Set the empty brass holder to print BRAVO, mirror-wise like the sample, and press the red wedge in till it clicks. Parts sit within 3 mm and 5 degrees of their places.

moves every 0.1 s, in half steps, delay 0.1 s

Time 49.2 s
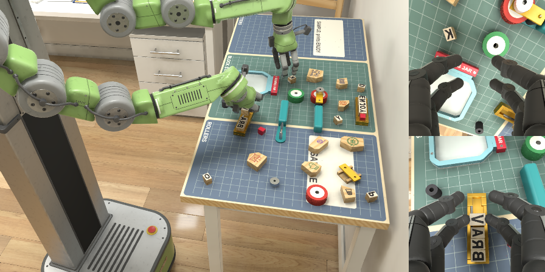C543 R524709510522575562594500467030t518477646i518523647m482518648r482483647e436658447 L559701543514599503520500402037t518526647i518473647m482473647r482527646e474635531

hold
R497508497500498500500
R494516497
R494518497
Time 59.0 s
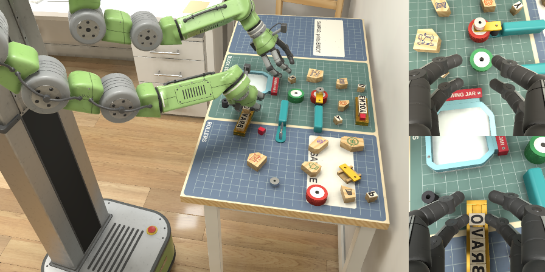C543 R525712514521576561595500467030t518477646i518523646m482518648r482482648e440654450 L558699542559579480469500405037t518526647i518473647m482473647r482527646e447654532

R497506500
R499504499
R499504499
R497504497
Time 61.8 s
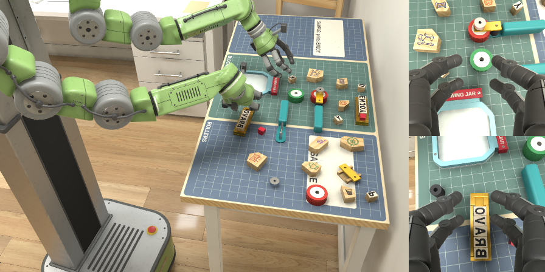C543 R520705507521576561595500468036t518474646i518526646m482527647r482473647e433659445 L558699542559579480469500405037t518526647i518473647m482473647r482527646e447654532

R434480419 L485504469501506501500
R432488418499498501500 L475510442501512504500
R432498415r500501500 L466516420503518506500
R435500415499500501500 L462518407503520506500
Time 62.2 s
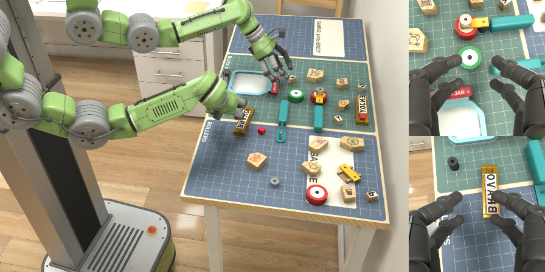C543 R508703492521577560595499468036t518474646i518527646m482527647r482473647e422665439 L555701534556580478463500407037t518526647i518473647m482473647r482527646e445654530

R434496416497500503500 L460514400503522506500
R432490418 L457508397503522506500
R438486423 L457504397503522506500
R445484430499498501500 L457504400503522506500
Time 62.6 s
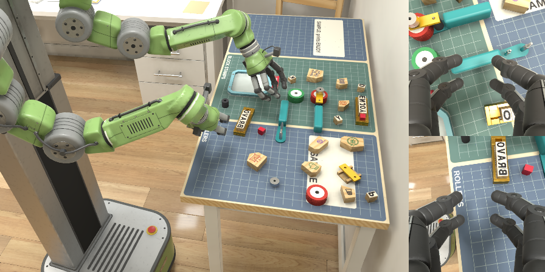C543 R495701474521578559595499467036t518474646i518527646m482527647r482474646e408669432 L546704513549583472449501414037t518526647i518473647m482473647r482527646e439655525

R457484444 L460508406503522506500
R467488459499500501500 L465516416503520506500
R480494478499500501500 L474528438501514504500
L484532462500508503500
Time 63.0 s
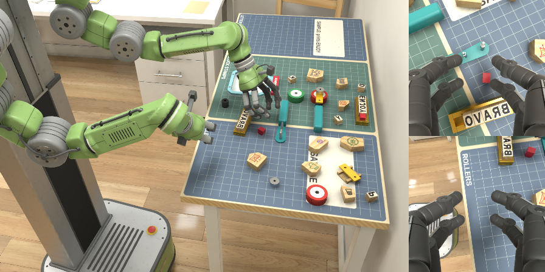C543 R486698463521579558595499467036t518474646i518527646m482527647r482474646e399669429 L538707493541585468437501422037t518526647i518473647m482473647r482527646e436656521

L491522483
hold
L497498500
hold
L499500499500502500500t500497500i500503500m500503500r500498500
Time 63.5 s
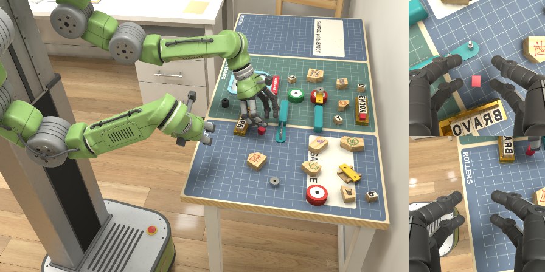C543 R486699464520579558595500468036t518474646i518527646m482527647r482474646e399669429 L537710490540586467436500423037t518526647i518473647m482473647r482527646e436657521

L499516499t500495500i500505500m500505500r500496500
L500532500t500495500i500505500m500505500r500496500
L500536500i500504500m500504500r500496500
L499530501t500497499i500505499m500505499r500495499
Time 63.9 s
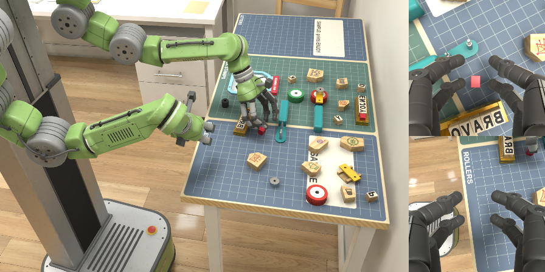C543 R486699463520579558595500468036t518474646i518527646m482527647r482474646e399669429 L537714490539586467435500424029t518522647i518477647m482477647r482524646e436657521

L497520500t500499500i500501500m500501500r500499500
L497516500t500501500r500499500
hold
L497502500t500501500
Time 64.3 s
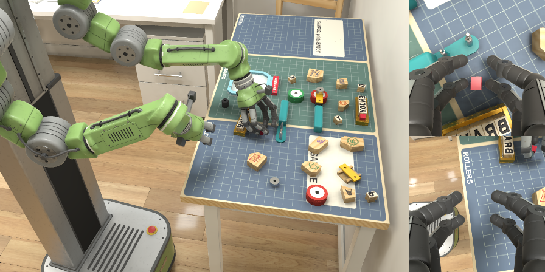C543 R486699464520579558595500468036t518474646i518527646m482527647r482474646e399669429 L537719490539586466435500424024t518520646i518480646m482480646r482521646e436659520

hold
hold
Lm500503501r500497501
hold
Lm500504501r500497501
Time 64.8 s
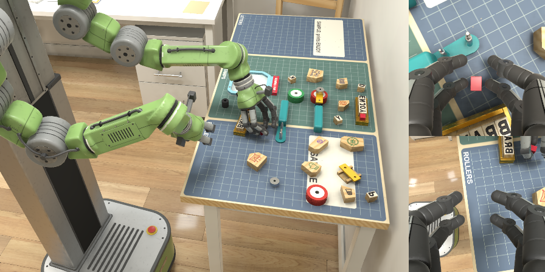C543 R486699463520579558595500468036t518474646i518527646m482527647r482474646e399669429 L537720490539586467435500424026t518521646i518480646m482481647r482520647e436659521

Lm500505500r500496500
Lm500506499r500495500
Lm500505499r500495499
Lm500504499r500495499
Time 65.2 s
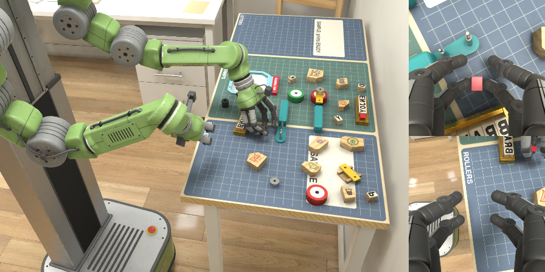C543 R486699463520579558595500468036t518474646i518527646m482527647r482474646e399669429 L537720490539586467435500424026t518521646i518480646m482486647r482516647e436659521

Lm500506498r500494499
Lm500507498
Lr500494499
Lm500508497r500493498
Lr500492497
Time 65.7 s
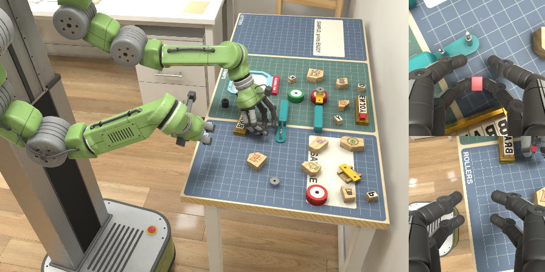C543 R486699463520579558595500468036t518474646i518527646m482527647r482474646e399669429 L537720490539586467435500424025t518521646i518480646m482486647r482515648e436659521

L497496500
L497482500
L499464501500502500500
L497448506500510500500
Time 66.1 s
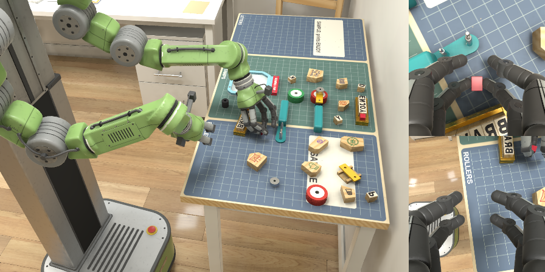C543 R486699463520579558595500468036t518474646i518527646m482527647r482474646e399669429 L537718490539586467435500424025t518521646i518480646m482487647r482514648e436659521

L492440514500522500500
L486444526500538500500
L482458533500550500500
L481474537500558500500
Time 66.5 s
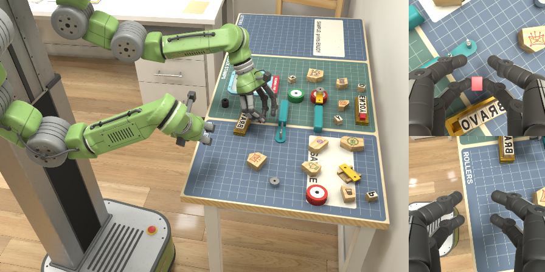C543 R486699463520579558595500468036t518474646i518527646m482527647r482474646e399669429 L536707493534586461424500435026t518521646i518479646m482487647r482514648e437655522

L481486540500560500500
L479494541499560501500
L479498539500558503500
L479502539501558501500
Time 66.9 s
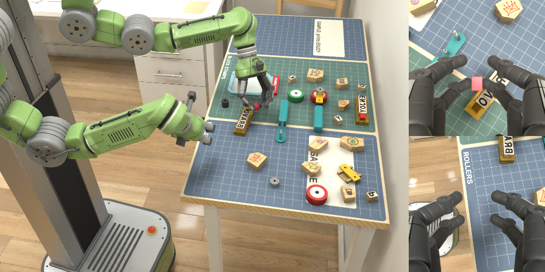C543 R486699464520579558595500468036t518474646i518527646m482527647r482474646e399669429 L531704501515585450404500472026t518521646i518479646m482487647r482514648e445652525

L479504539500558500500
L479510539500554500500
L482516533500548500500
L485524524501536501500
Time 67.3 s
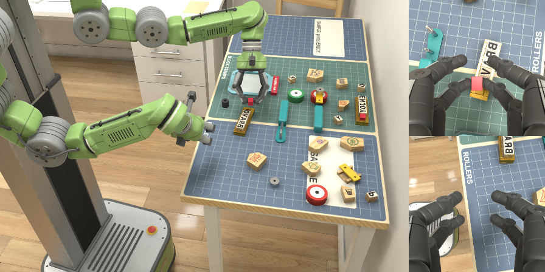C543 R486699464520579558595500468036t518474646i518527646m482527647r482474646e399669429 L526706510491585449401500517026t518521646i518479646m482487647r482514648e456648530

L490526516501524501500
L493518507501512499500
L496506501501504499500
hold
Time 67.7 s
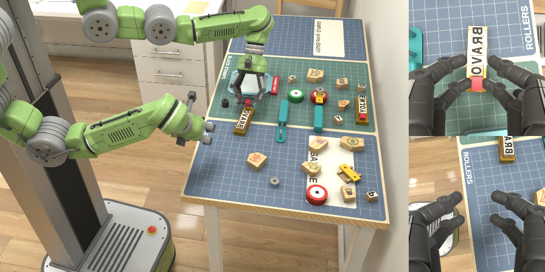C543 R486699464520579558595500468036t518474646i518527646m482527647r482474646e399669429 L525710513483585451405500532026t518521646i518479646m482487647r482514648e459648531

hold
L499506501500502500500
R499498499 L501514504500506500500
L500518503
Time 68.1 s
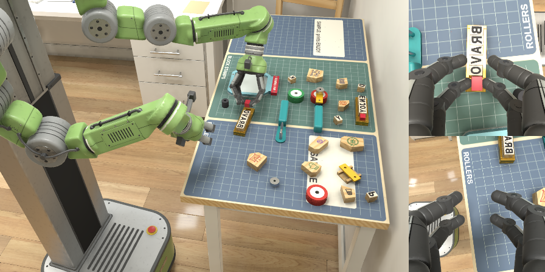C543 R486699464520579558595500468036t518474646i518527646m482527647r482474646e399669429 L525711513483586451406500533026t518521646i518479646m482487647r482514648e460648531

L500518500
L497516497
L497510497
hold
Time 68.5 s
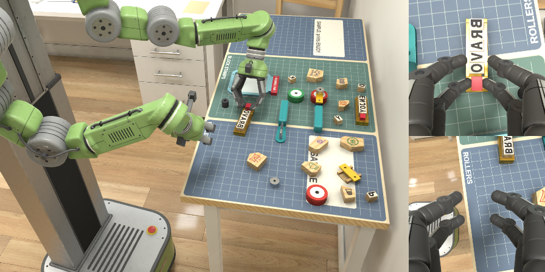C543 R486699464520579558595500468036t518474646i518527646m482527647r482474646e399669429 L525715514482586452406500535026t518521646i518479646m482487647r482514648e461650531

L499502499
L499504499
L497504497
L497504497
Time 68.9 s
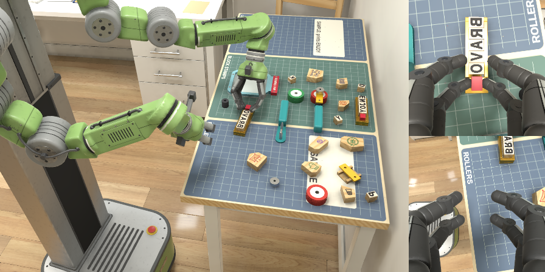C543 R486698464520579558595500468036t518474646i518527646m482527647r482474646e399669429 L525716514482586452406500535026t518521646i518479646m482487647r482514648e461650531

L497504497
hold
Lm500504499r500497499
Lm500506498
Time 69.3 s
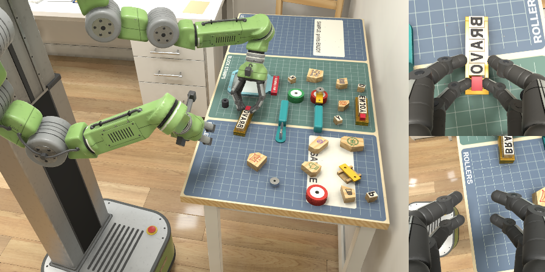C543 R486698464520579558595500468036t518474646i518527646m482527647r482474646e399669429 L525717513482586452406500535026t518521646i518479646m482487647r482514647e461651531

Lm500507497
Lm500506498r500498500
Lm500502500r500499500
L496500499m500499500r500501500
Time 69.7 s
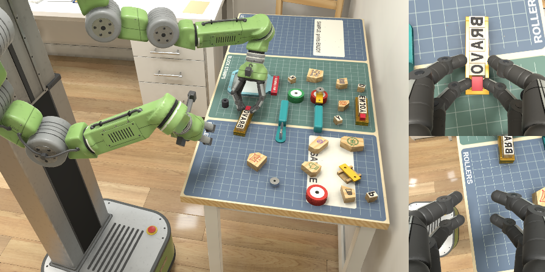C543 R486699464520579558595500468036t518474646i518527646m482527647r482474646e399669429 L525717513482586452406500535026t518521646i518479646m482487647r482515648e461651531

Lt500502500i500498500m500498500
Lt500503500i500497500m500498500r500502500
Lm500497500r500503500
Lt500501500i500499500
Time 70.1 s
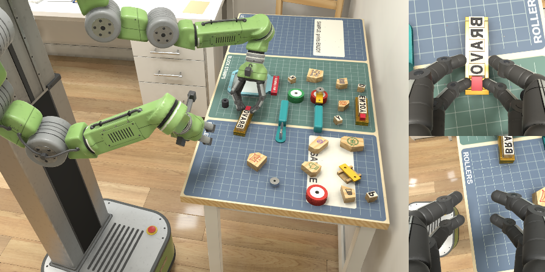C543 R486698464520579558595500468036t518474646i518527646m482527647r482474646e399669429 L525717513482586452406500535030t518523646i518477647m482485647r482516647e461651531

Lt500498500i500501500m500497500r500503500
L497498500
L497492500e500502500
L499484499m500498501r500502501e499500499
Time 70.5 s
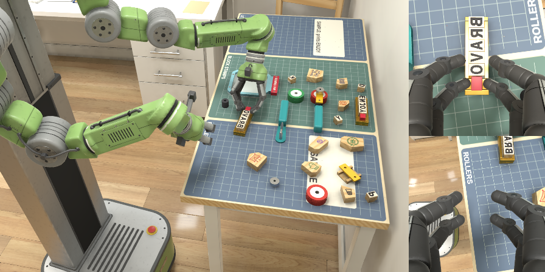C543 R486699464520579558595500468036t518474646i518527646m482527647r482474646e399669429 L525717513482586452406500535028t518522646i518478646m482483647r482518647e461651531

L499480499m500496500r500504500e500496500
L497484500m500495499e500496500
hold
L497496500m500498499
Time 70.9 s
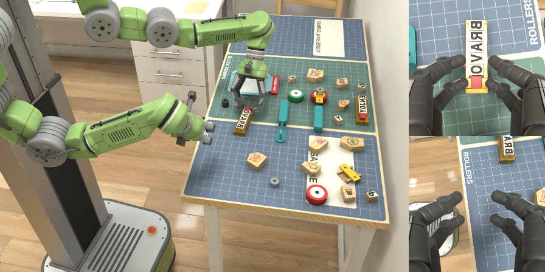C543 R486698464520579558595500468036t518474646i518527646m482527647r482474646e399669429 L525714513482586452406500535028t518522646i518478646m482480647r482521647e460650531

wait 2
Lt500498500i500502500m500502500r500496499
Lt500496500i500505500m500504500r500494499
Lt500496500
Lt500496500i500505500m500504500r500495500
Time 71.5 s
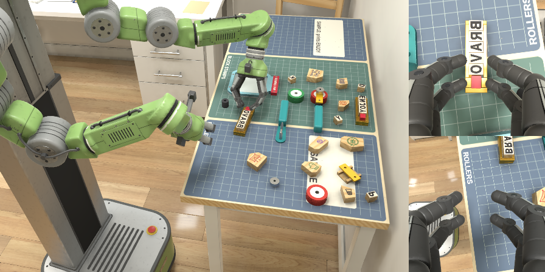C543 R486698464520579558595500468036t518474646i518527646m482527647r482474646e399669429 L525714514482586452406500535024t518520646i518480646m482479646r482520646e460650531

Lt500496500i500505500m500504500r500496500
Lt500496500i500505500r500496500
Lt500496500i500505500m500504500r500496500
Lt500496500i500505500r500496500
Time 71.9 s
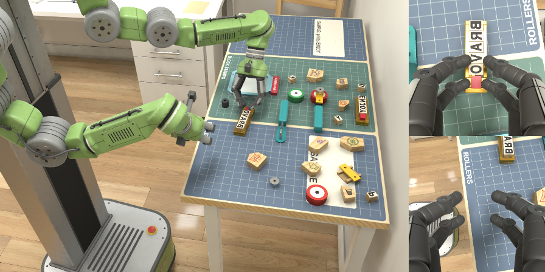C543 R486698464520579558595500468036t518474646i518527646m482527647r482474646e399669429 L525714514482586452406500535013t518514646i518486647m482484646r482514646e460650531

Lt500496500i500505500m500504500r500496500
Lt500496500i500505500m500504500r500496500
Lt500496500i500505500r500496500
Lt500496500i500505500m500504500r500496500
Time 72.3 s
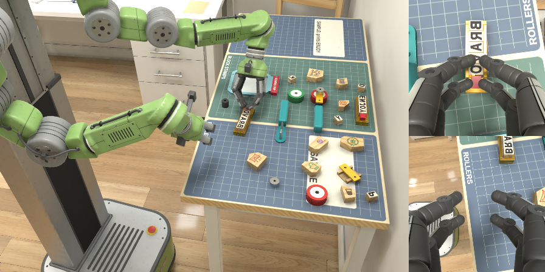C543 R486698464520579558595500468036t518474646i518527646m482527647r482474646e399669429 L525714514482586452406500535002t518509646i518491647m482488646r482510646e460650531

Lt500496500i500503500m500504500r500495500
L499502499
L499506499m500504500r500498500
L497508500t500499500m500502500
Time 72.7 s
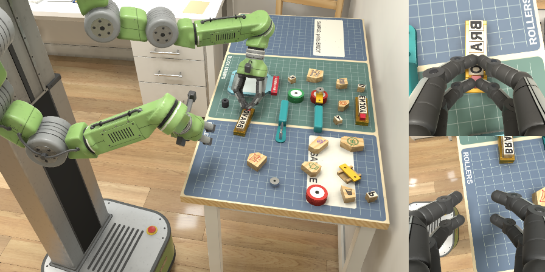C543 R486698464520579558595500468036t518474646i518527646m482527647r482474646e399669429 L525714514482586452406500535000t518507647i518493648m482491646r482506647e461650531

L496510499t500495498i500508497m500505498r500494498
L496516499
L496522499r500494498
L494528497
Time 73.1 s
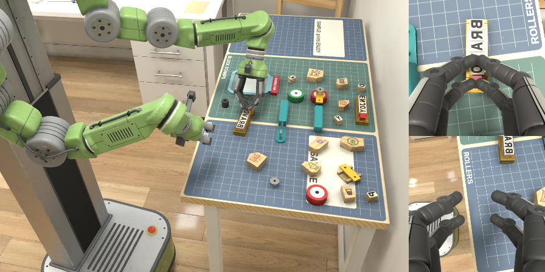C543 R486698463520579558595500468036t518474646i518527646m482527647r482474646e399669429 L525715514483586452406501535000t518506647i518494647m482492646r482505646e461651531

L496532496
L496536496t500496498i500507497
L494538497
hold
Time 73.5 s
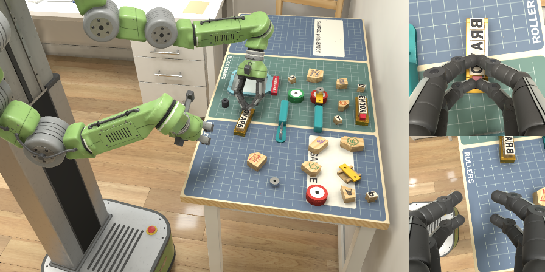C543 R485698463520579558595499468036t518474646i518527646m482527647r482474646e399669429 L525715513484586452406501535000t518506647i518494647m482493645r482506645e461651531

Li500506497
hold
Lt500497498
L494534497i500505497r500494499
L496518499t500505500i500496499m500496501r500503501
L496496501t500520501i500480501m500482502r500519502
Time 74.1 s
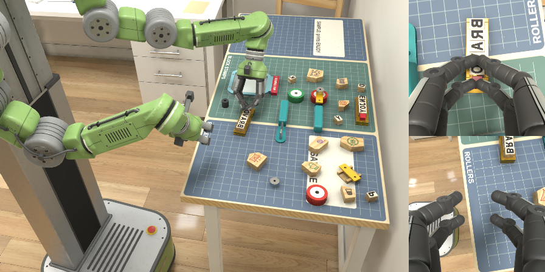C543 R485698463520579558595499468036t518474646i518527646m482527647r482474646e399669429 L525715513484587453406501535000t518507647i518494647m482493645r482506645e461651531

L499470507t500529500i500470501m500473502r500530502
L503444517t500524499i500473500m500473501r500530501
L509428537i500484499m500485500r500517500
L514424555r500506499
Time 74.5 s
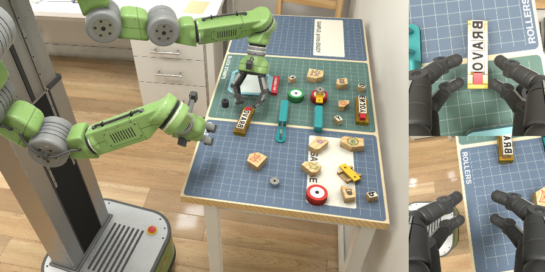C543 R487699464520579558595500468036t518474646i518527646m482527647r482474646e399669429 L526708516482586452406500535053t518535647i518466647m482467647r482533647e462646532

L521424568
L524428568
L522436558t500499500i500501499
L516448546i500501500
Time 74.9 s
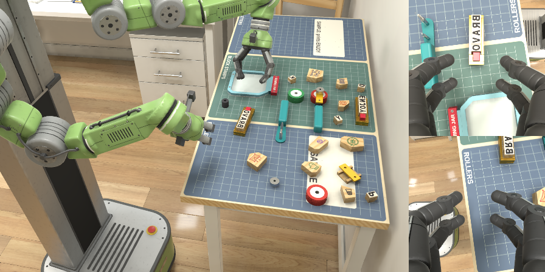C543 R486698464520579558595500468036t518474646i518527646m482527647r482474646e399669429 L531693530482586451406500535059t518537646i518463647m482464647r482536646e469634539

L507468527
hold
hold
hold
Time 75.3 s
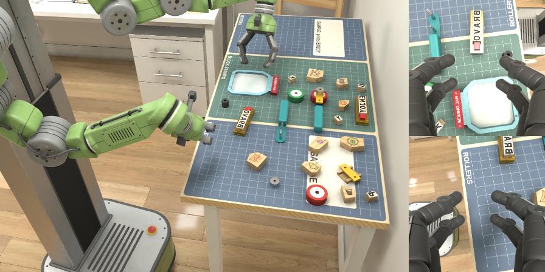C543 R486698464520579558595500468036t518474646i518527646m482527647r482474646e399669429 L533687535482586451406500535057t518537646i518463647m482464647r482536646e470630541

hold
hold
hold
L499500499
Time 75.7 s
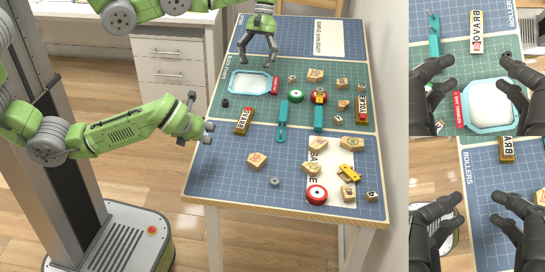C543 R486698464520579558595500468036t518474646i518527646m482527647r482474646e399669429 L533687535482586452406500535057t518537646i518463647m482464647r482536646e471630541

hold
hold
hold
hold
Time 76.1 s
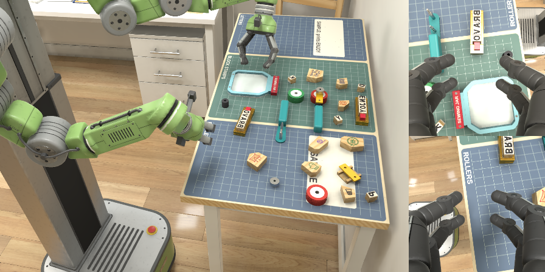C543 R486698464520579558595500468036t518474646i518527646m482527647r482474646e399669429 L533688535482586452406500535057t518537646i518463647m482464647r482536646e471631541

hold
hold
hold
hold
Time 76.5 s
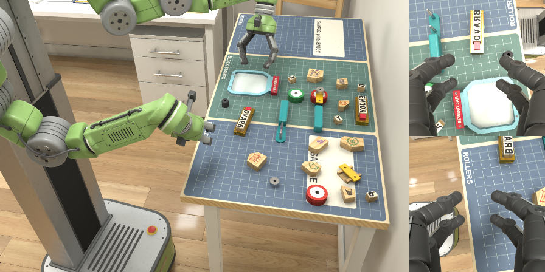C543 R486698464520579558595500468036t518474646i518527646m482527647r482474646e399669429 L533688535482586452406500535057t518537646i518463647m482464647r482536646e471631541

hold
hold
hold
hold
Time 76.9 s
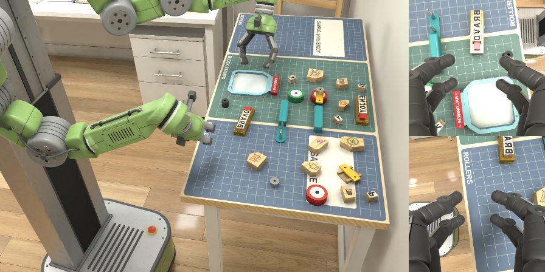C543 R486698464520579558595500468036t518474646i518527646m482527647r482474646e399669429 L533688535482586452406500535057t518537646i518463647m482464647r482536646e471631541

done
